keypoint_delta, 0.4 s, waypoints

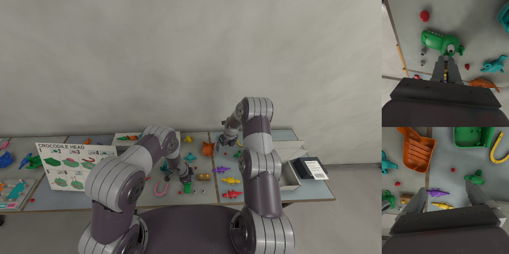R 212 772 501, 0 100 1, 92 -1 40, 94. L -3 844 333, 31 95 6, -16 0 99, 13. Base. Head -2 49. Camera 894, 0 76 65, 100 0 0

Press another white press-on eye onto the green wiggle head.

R500500501 L501498501501500487497500512 B500500500
